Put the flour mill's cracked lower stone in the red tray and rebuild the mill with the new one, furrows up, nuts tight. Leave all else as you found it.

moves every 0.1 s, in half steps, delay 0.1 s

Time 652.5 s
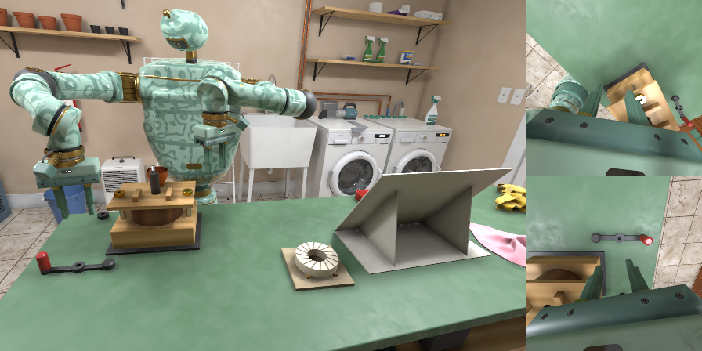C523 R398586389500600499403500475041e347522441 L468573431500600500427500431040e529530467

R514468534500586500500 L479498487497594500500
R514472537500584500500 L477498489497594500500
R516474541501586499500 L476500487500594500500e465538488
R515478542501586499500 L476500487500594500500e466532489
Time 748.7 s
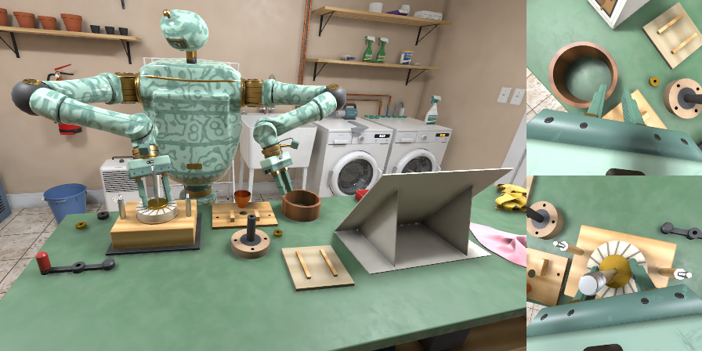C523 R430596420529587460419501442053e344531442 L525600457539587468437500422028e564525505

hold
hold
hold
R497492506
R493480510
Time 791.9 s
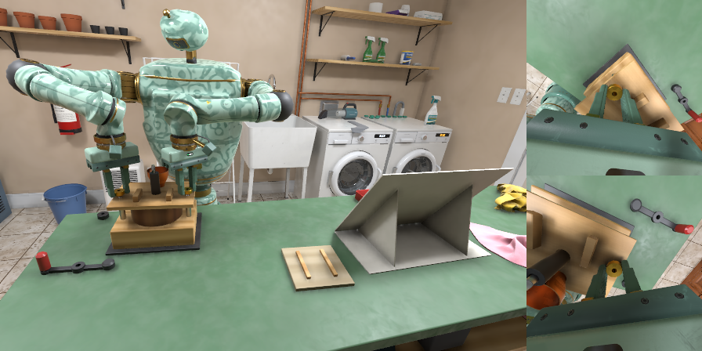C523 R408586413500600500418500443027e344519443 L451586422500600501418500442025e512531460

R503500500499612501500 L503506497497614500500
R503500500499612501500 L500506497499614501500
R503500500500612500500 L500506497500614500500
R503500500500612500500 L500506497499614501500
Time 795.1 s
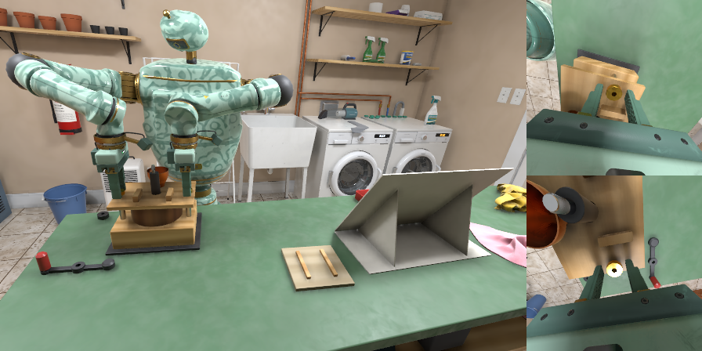C523 R409586413500600500532500405040e345514443 L451586421500600500532500405040e511518461

R500498500500388500500 L500498503500386500500
R499498501500388500500 L499498501499386501500
R499498501500388500500 L500498500499388501500
R500500500500386500500 L501500501501388501500
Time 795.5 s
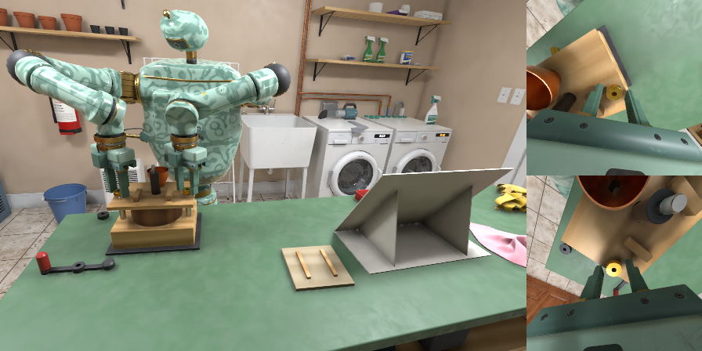C523 R408586413500600500595500469040e345512444 L451586421500600500595500470040e508509462

R500500500501394501460 L500500503501394501460e479464507
R500500500501432501500 L500500500500432500500
R500500503500482500500 L500500500500482500500
R500500503500542500500 L500500500500544500500
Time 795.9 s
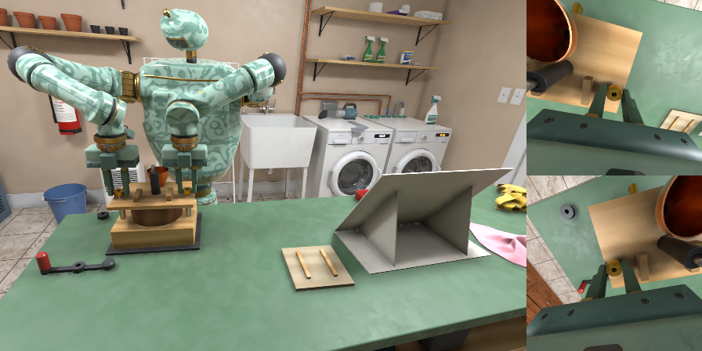C523 R409586413500600500598500519027e346510444 L451586422500600500598500519027e505504463

R500500503500588500500 L500500500500590500500
R500500503500610500500 L501500501500610500500
R500500503500614500500 L501500501499614499500
R501500501500614500500 L501500501499616499500e516534496
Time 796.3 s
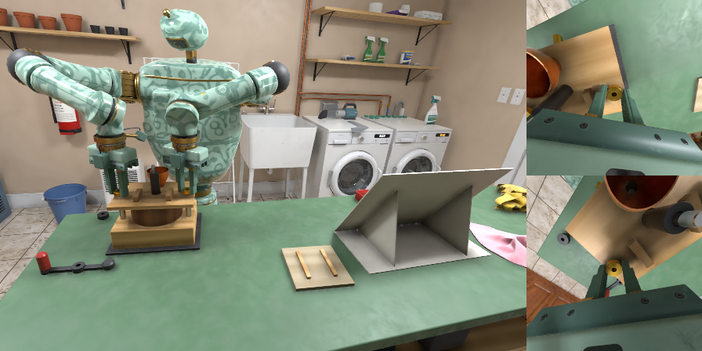C523 R408586413500600500591500458027e346512443 L451586422500600500591500458027e508509462

R501500501500614500500e499508499 L500500500500616500500
R501500501499614501500 L500500500500614500500
R501500501499614501500 L501500501500614500500
R501500501497614500500 L501500501500614500500
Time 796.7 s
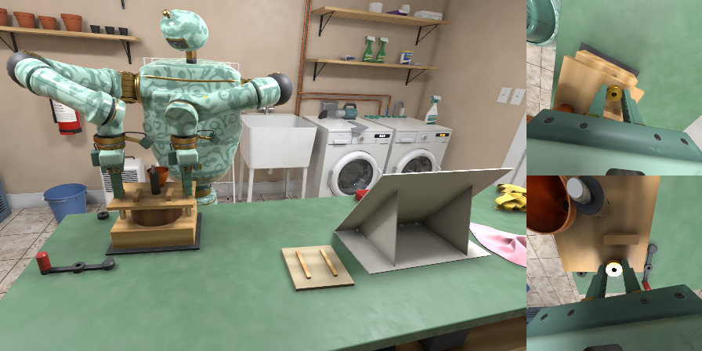C523 R408586413500600500530501405027e345513443 L451586422500600500530500404027e510517461

R503500500499612499500 L501500501500612500500
R503500500499614499500 L501500501500612500500
R503500500497614500500 L501502501500614500500
R503500500499612501500 L501502501500614500500
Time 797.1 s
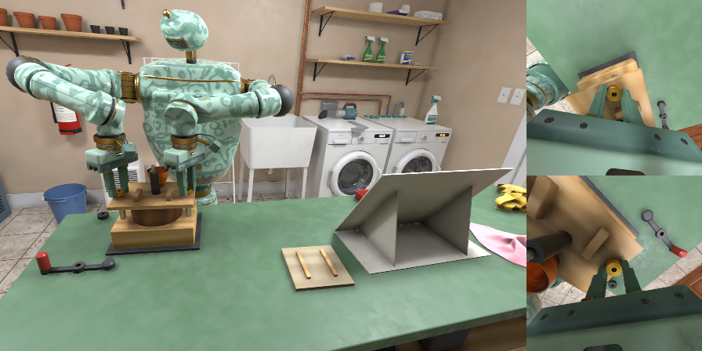C523 R408586413500600501441501419027e344517443 L451586422500600500441500419027e512527460

R503500500497612500500 L501502501500614500500
R501500499497614500500 L501502501500614500500
R501500499499614501500 L501502501500614500500
R501500499499614501500 L501502501500614500500
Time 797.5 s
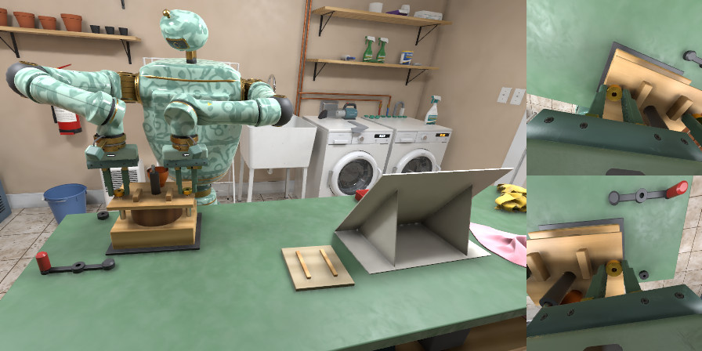C523 R408586413500600501401500489027e343520443 L451586422500600500401500490027e512534460

R501500499499614501500 L501502501500612500500
R501500499499614501500e497512500 L501502501500612500500
R501500499499614501500 L501502501500614500500
R501500499499614501500 L501502501500614500500
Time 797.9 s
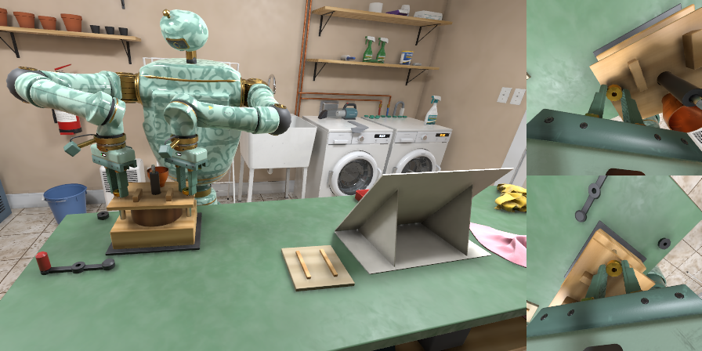C523 R408586413501600501418500558027e343523443 L451586422500600500418500557027e512539461

R501500499499606501500 L501502501500606500500
R500500500499566501500 L501502501500566500500
R500500500500526500500 L501502501500526500500
hold
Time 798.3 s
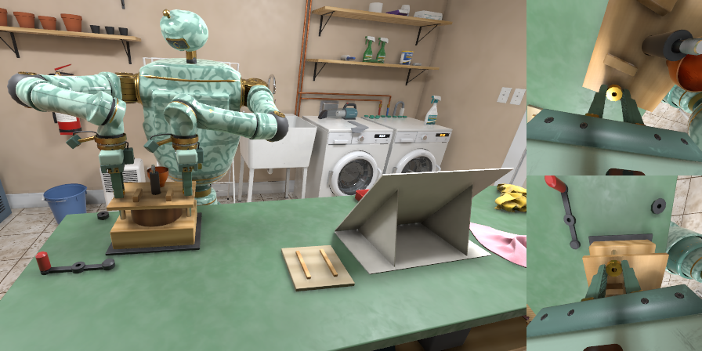C523 R409586413500600500466500594027e343526443 L451586422500600500467500594027e510545461

hold
R500498500499500501513 L501500501500498500513
R500496500499492501500 L501500501500492500500
R500496500500452500500 L499498501500454500500
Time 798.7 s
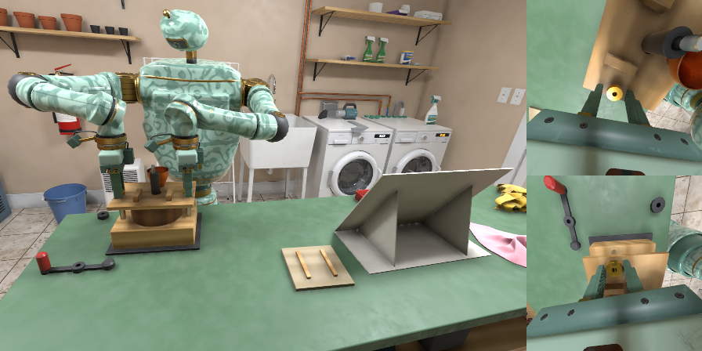C523 R409586413500600500465500594040e343526443 L451587421500600500465500594040e510545461

R499498501501412499500 L499496501500412500500
R500498500500392500500 L499498501500390500500
R500500503500386500500 L501498501500386500500
R501498501500386500500 L501498501500386500500
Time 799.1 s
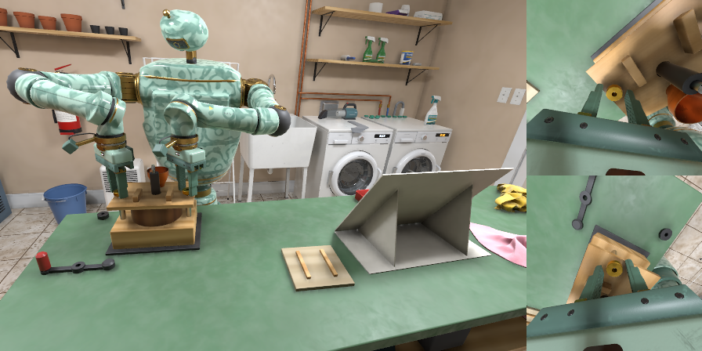C523 R409586413500600500417500556040e343523443 L451586422500600500417500556040e511540461

R499498501500388500500 L500498500500388500500
R500498500500388500500 L499498501500388500500
R500500503500386500500 L499498501500386500500
R501498501500386500500 L500498500500386500500
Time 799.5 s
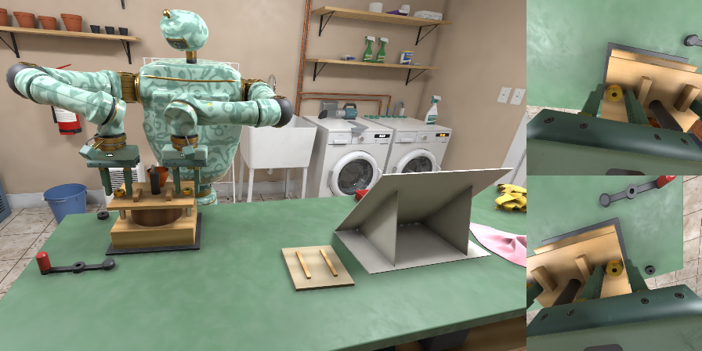C523 R409586413500600500406500466040e343519443 L451586422500600500406500466040e512531460

R499498501500388500500 L500498500499388501500
R499498501501388501500 L500498503499388501500
R499500501501386501500 L500498503500388500500
R500500500501386499500 L500498500500386500500
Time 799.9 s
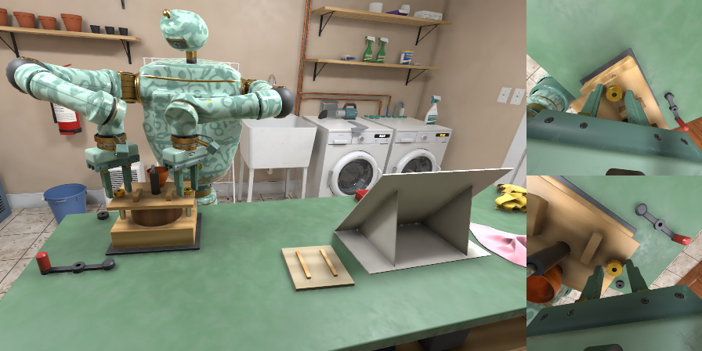C523 R408586413500600500451500413040e344517443 L451586422500600500451500413040e513526460

R500498500501386499500 L500498500500386500500
R500498500500388500500 L499498501501386501500
R500498503500386500500 L500498503501386501500
R500498503500386500500 L501498501500388500500e486458503
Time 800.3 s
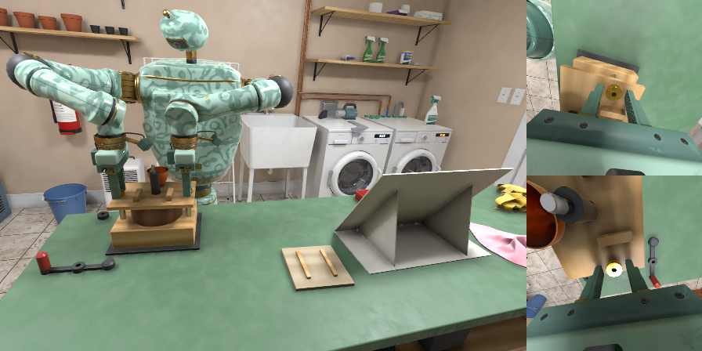C523 R409586413500600500542500409040e345514443 L451586422500600500542500409040e511517461

R500500503501386501500 L500498500500388500500
R500500500501386499500 L499498501499386501500
R500498500501388499500 L500498500499386501500
R499498501500388500500 L500498500500388500500
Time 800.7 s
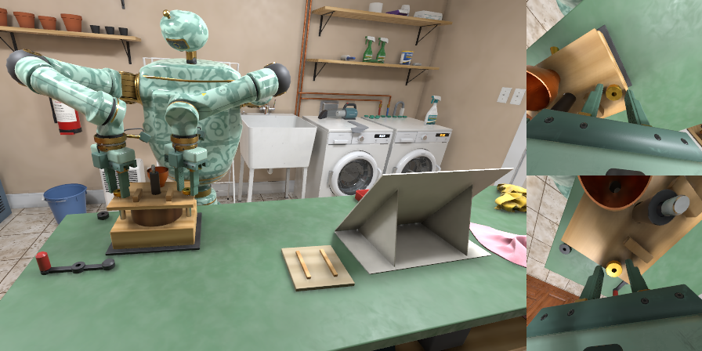C523 R409586413501600500595500469040e345512444 L451586421500600500595500470040e508509462

R500498503500394500460 L499498501501396501460
R501500501500432500500 L500500503501434501500
R501502501500482500500 L500502503500482500500
R500502500500542500500e503498500 L500502503500542500500e507510496
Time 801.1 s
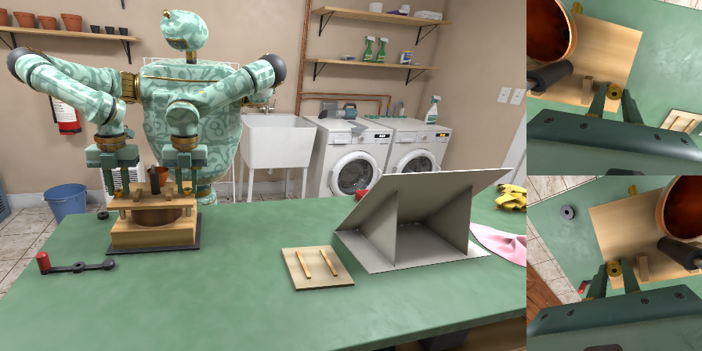C523 R408586413500600500598500519025e346511444 L451586421500600500598500519027e505505462

R500502500500588500500 L500502503500588500500
R500502500499612501500 L500502503500612500500
R500502500499616501500 L501502501501616499500
R500502500500616500500 L501502501501616499500
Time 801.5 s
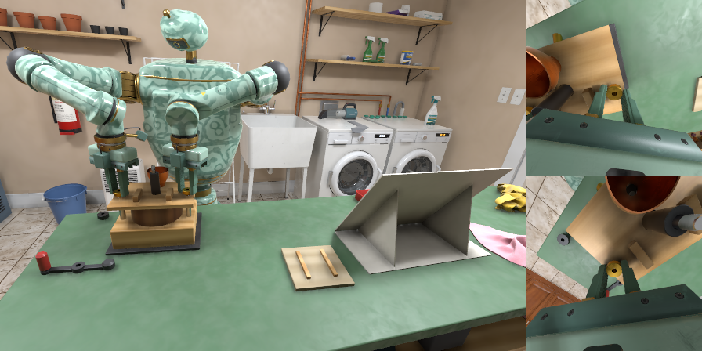C523 R409586413500600500591500458025e346511444 L451586421500600500591500459027e508509462

R500502500500616500500 L501502501500616500500e513534496
R500502500499616501500 L501502501500616500500
R499502501499616501500 L501502501499616499500
R499502501500616500500 L503502500499616499500
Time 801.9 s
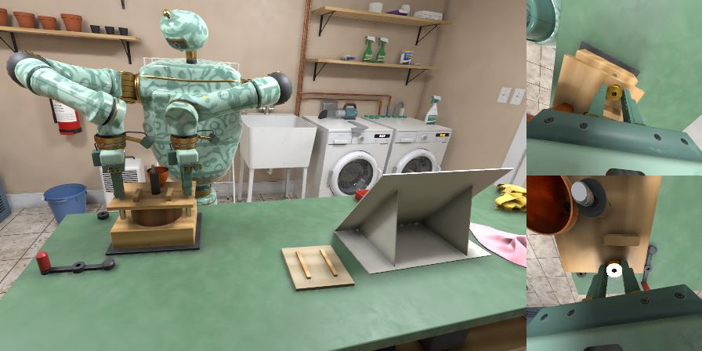C523 R409586413500600500531500405025e345513443 L451586422500600500531500405027e510517461

R499502501500616500500 L503502500500616500500
R499502501500616500500 L503502500499616499500
R499502501500616500500 L503502500499614499500
R499502501499616501500 L503502500499616499500
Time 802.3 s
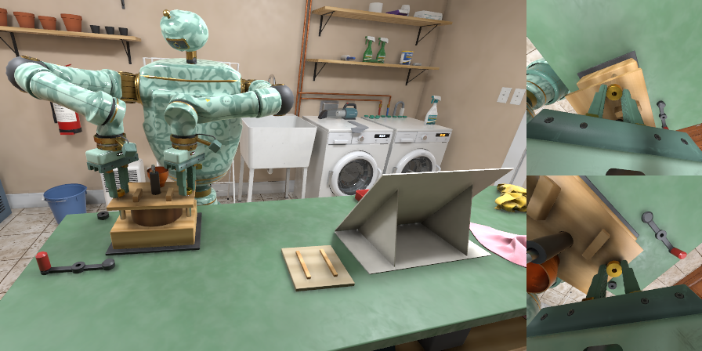C523 R409586413501600500450500413025e344516443 L451586422500600500450500413027e512524460

R500502503499614501500 L503502500500616500500
R500502503500614500500 L503504500500614500500
R500502503500614500500 L503504500500614500500
R500502503500616500500 L501504499499616499500
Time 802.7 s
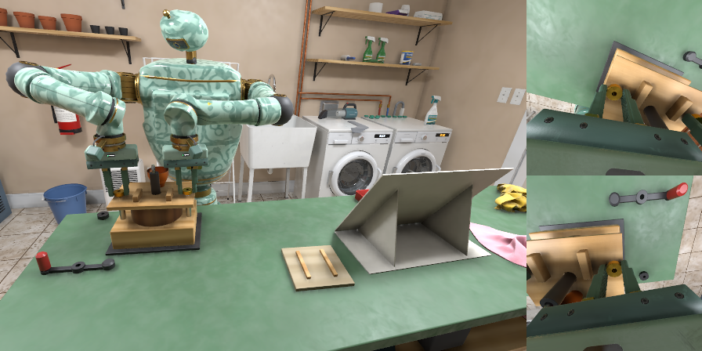C523 R408586413500600500401500488025e343520443 L451586422500600501401500488027e512534460

R500502503500616500500e501508499 L501504499500616500500
R501502501500614500500 L501504499500616500500
R503502503500614500500 L501504499499616501500
R503502503500616500500 L501504499499616501500
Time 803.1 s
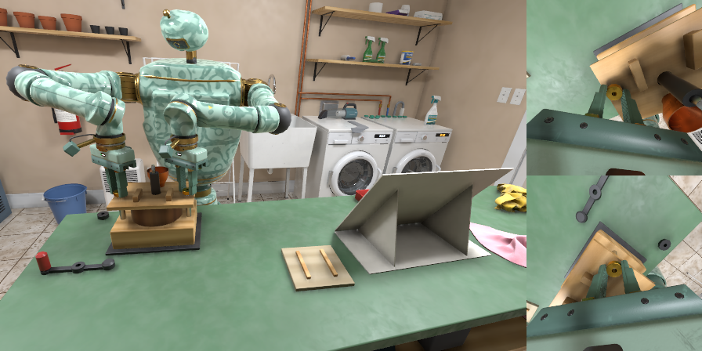C523 R408586413501600500418500557025e343522443 L451586422500600501418500557027e512539461

R503502503500608500500 L500504500500608500500
R503502503500568500500 L500504500500570500500
R503502503500526500500 L500504500499528501500
hold
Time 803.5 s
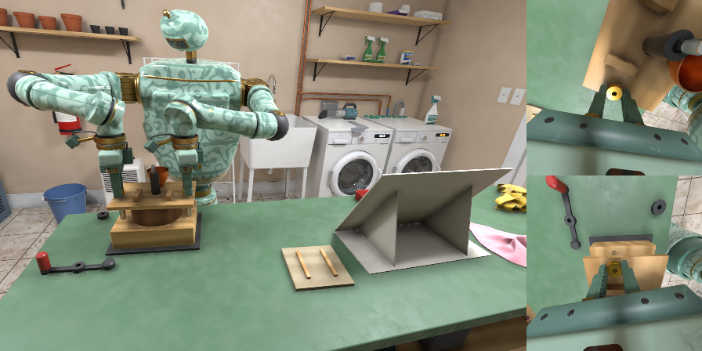C523 R408586413500600500465500594025e342525443 L451586422500600500465500594027e510544461

L500504500500502500500
hold
hold
R504500501500500500515 L500502500500502500513
R504498501500494500500 L500502500500494500500
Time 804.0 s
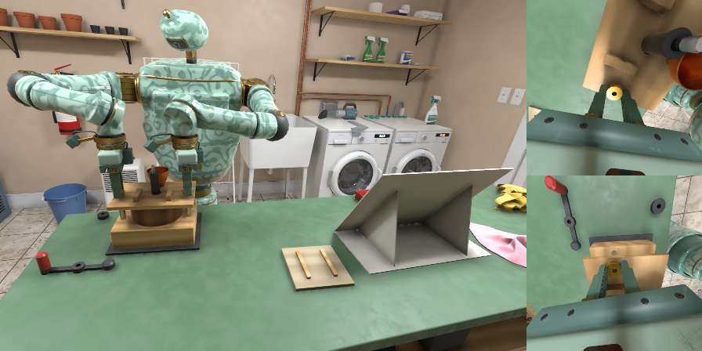C523 R408586413500600500466500594025e342525443 L451586422500600500466500594028e510544461

R501498501500456500500 L500500500500454500500
R499498501500412500500 L501498501499412501500
R499498501500390500500 L501496501499392501500
R500498500500386500500 L501498501500386500500
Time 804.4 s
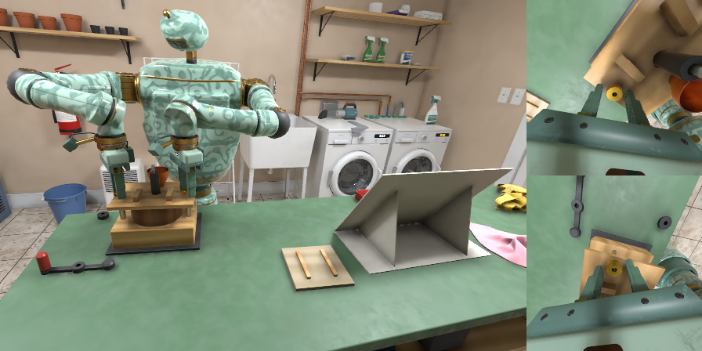C523 R408586413500600500430500572040e343524443 L451587422500600500431500572040e511542461

R500498500501386501500 L500498500500386500500
R499500501500386500500 L500498500500386500500
R500500503500388500500 L500498500500388500500
R499498501500388500500 L499498501500388500500
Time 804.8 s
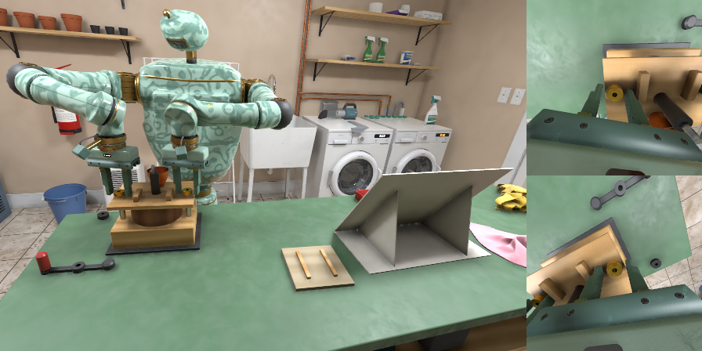C523 R408586413500600500400500497040e343520443 L451587421500600500400500497040e512535460

R500498500500386500500 L499498501500386500500
R500498500501388499500 L500498503500388500500
R501498501501388499500 L501498501500388500500
R501500501500386500500 L500498500499386501500
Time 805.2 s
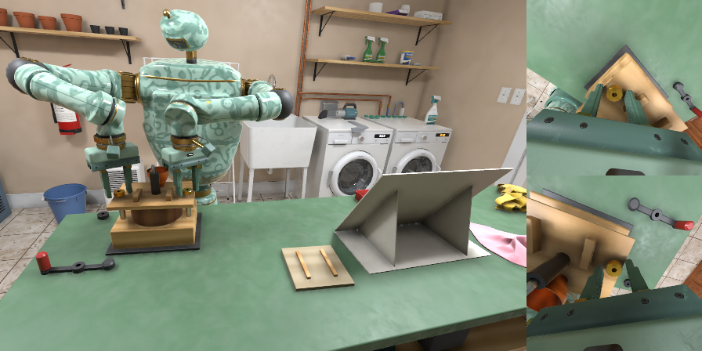C523 R408586413500600500435500424040e344517443 L451587422500600500435500424040e512528460

R499500501500386500500 L500498500499388501500
R499498501500388500500 L499498501500388500500
R499498501500388500500 L499498501501386501500
R500498500500386500500 L500498500501386501500
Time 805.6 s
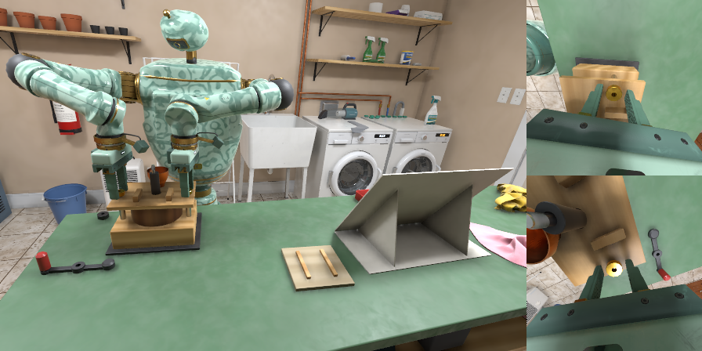C523 R408586413500600500512500401040e344515443 L451587422500600500512500401040e511520460

R501500501501386501500 L501500501500388500500
R501500501501386501500 L501498501500388500500e483458503
R499498501500388500500 L499498501500388500500
R499498501501388499500 L499498501500386500500
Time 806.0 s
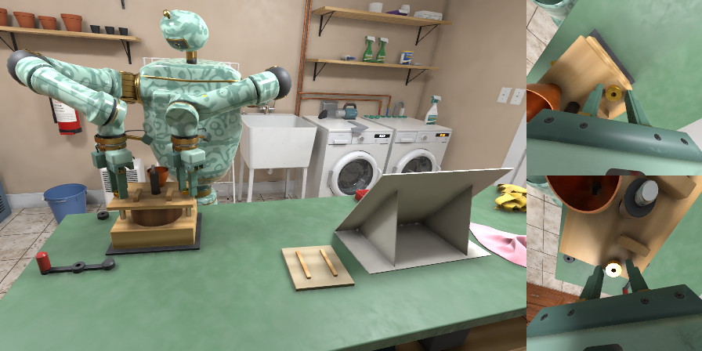C523 R409586413500600500581500442040e346512443 L451587421500600500581500441040e509513461

R499498501501386499500 L499498501499386501500
R500500500500394500460 L501498501499394501460
R501500501500432500500 L501500501501434501500
R499502501501482501500 L501500501500484500500
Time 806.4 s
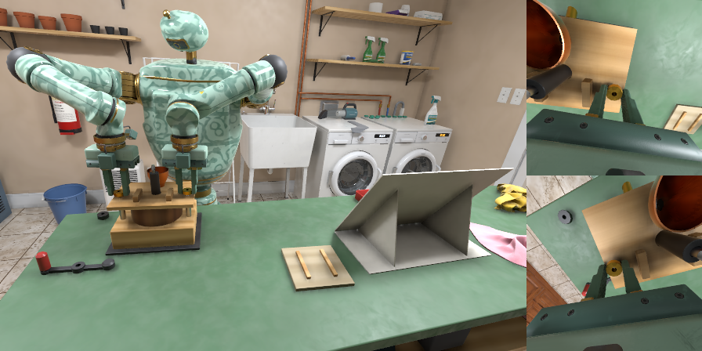C523 R409586413500600500599500515027e346511444 L451587422500600500599500515025e505505462

R499502501500542500500 L501502501500542500500
R499502501499588501500 L501502501500588500500
R500502503499612501500 L501502501500612500500e518536493
R501502501500616500500e501504499 L501502501501616499500
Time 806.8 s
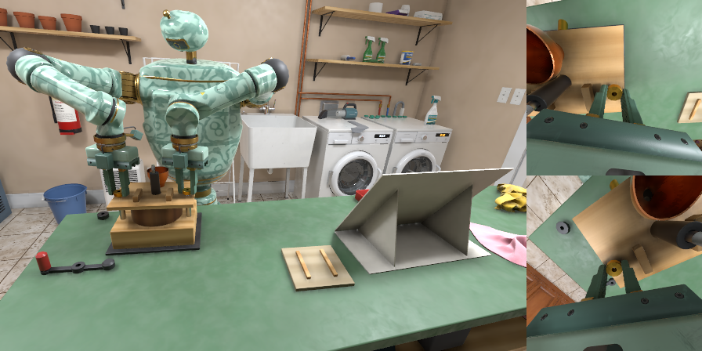C523 R408586413500600500598500479027e346511444 L451587422500600500598500478025e507508462

R501502501500616500500 L501502501501616499500
R501502501500616500500 L501502501500614500500
R501502501500616500500 L501502501500614500500
R501502501500616500500 L501502501500616500500
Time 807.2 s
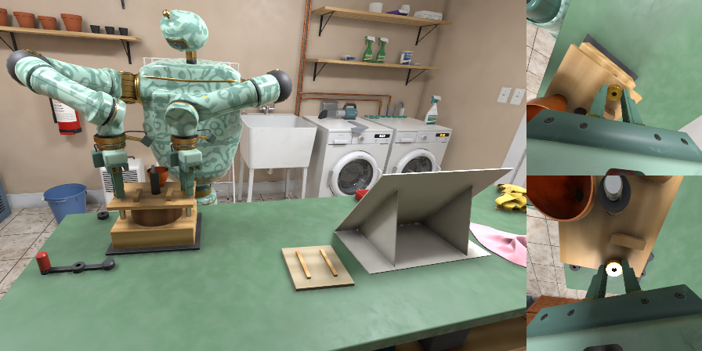C523 R408586413500600500550500413027e345512443 L451587422500600500550500413025e510515461

R501502501500616500500 L501502501499616499500
R501502501500614500500 L503502500499616499500
R501502501500614500500 L503502500499616499500
R501502501499614501500 L503502500499616499500
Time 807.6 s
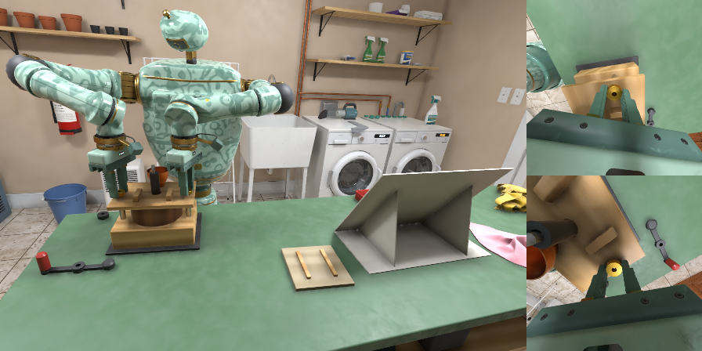C523 R408586413500600500460500408027e344516443 L451587422500600500460500409025e512525460

R501502501499616501500 L503502500499616499500
R501502501499616501500 L503502500500614500500e501530501
R501502501499616501500 L503502500500614500500
R503502500499616501500 L503502500500616500500
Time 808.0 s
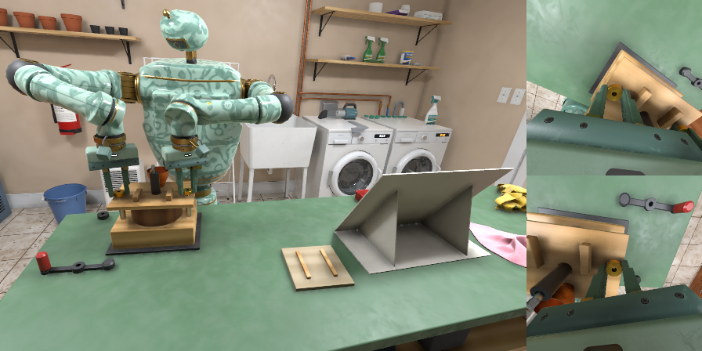C523 R408586413500600501409500458027e344518443 L451587422500600500409500458025e513530460

R501502499499616501500 L503502500500616500500
R500502500499616501500 L503504500500614500500
R500502500499614501500 L501504499499614499500
R500502500499614501500 L501504499500616500500
